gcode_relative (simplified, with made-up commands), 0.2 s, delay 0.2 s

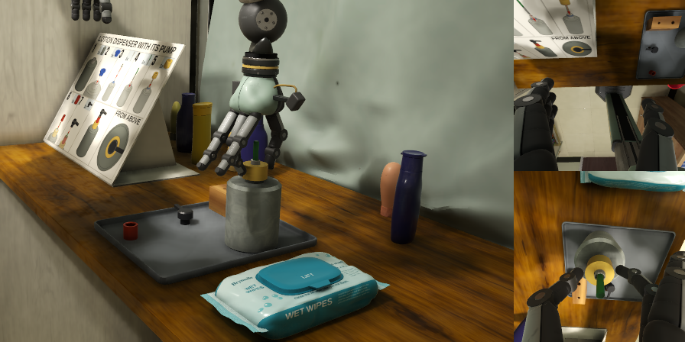R 573 -155 150, 0 0 -100, -96 -27 0, 48, tips 0 -34 144, 23 101 131, 0 32 146, -23 98 133. L 419 246 374, 0 0 -100, 0 -100 0, 126, tips 0 76 145, 23 -74 147, 0 -74 147, -23 -74 147. Base. Camera 93 -951 389, 50 83 -26, 86 -51 5

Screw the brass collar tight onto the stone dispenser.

T1 G91 G1 X0.6 Y-0.4 Z-0.3 A0.1 B0.2 C22.3 S48.6
